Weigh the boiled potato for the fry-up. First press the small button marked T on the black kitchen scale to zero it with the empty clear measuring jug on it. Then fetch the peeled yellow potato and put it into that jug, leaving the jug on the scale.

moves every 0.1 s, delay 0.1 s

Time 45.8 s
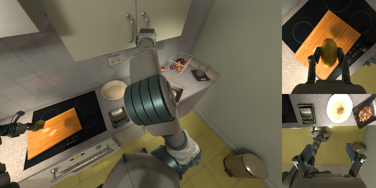C551 R506595360500600501588499547096e506540280 L317662314514587548595502470049e362633229

L502478500
L502488500500500499500
hold
L502498499
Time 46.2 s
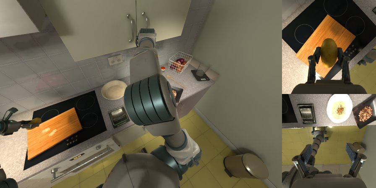C551 R506595360500600501588499547096e506540280 L317657315516587547595499470049e361631231

hold
hold
hold
L503497499
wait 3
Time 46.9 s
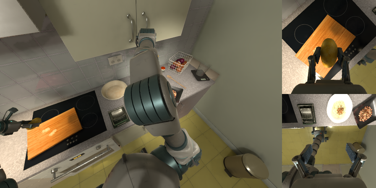C551 R506595360500600501588499547096e506540280 L318657314516587547595499470049e361631231

B500499500
B500496500
L503497499 B500492500
B501487500
B501482500
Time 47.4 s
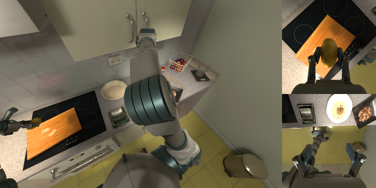C551 R507594360501600501588499547096e508540281 L319657315516586548595499470049e364631232

B501477500
B501473500
B502469500
B502465500
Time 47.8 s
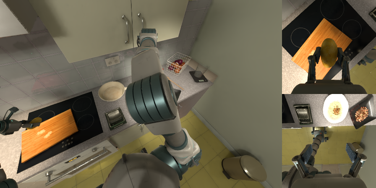C551 R508595361501600501588499547096e510540282 L319657315516587548595499470049e365631233

B502461500
B502458499
B502455499
B502451500
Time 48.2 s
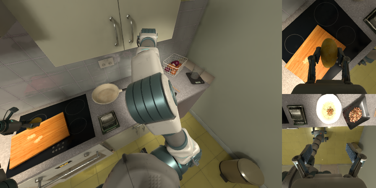C551 R508595361501600501588499547096e510540282 L319657315516587548595499470049e365631233

B503447500
B503444500
B503441500
B503438499
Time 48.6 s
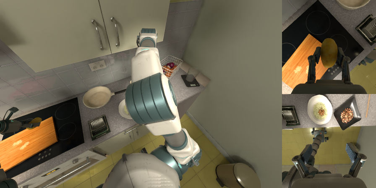C551 R508595361501600501588499547096e511540283 L319657315516587548595499470049e366631233

L503497499 B503436499
B503434500
B503432500
B503431499
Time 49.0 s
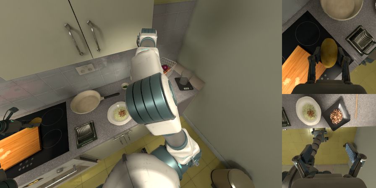C551 R507595361500600501588499547096e507540281 L319657315516587547595499470049e362631231

B503429499
B504427500
B504427500
B504426499
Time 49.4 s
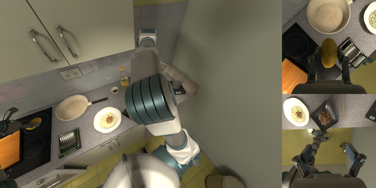C551 R507595360500600501588499547096e507540280 L318657315516587548595499470049e362631231

B503426499
B504426500
B504426500
B504426499
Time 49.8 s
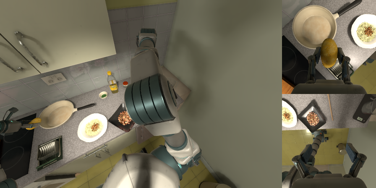C551 R507595360500600501588499547096e510540282 L318657315516587548595499470049e365631233

B503428499
B503429500
B503430500
B503431499
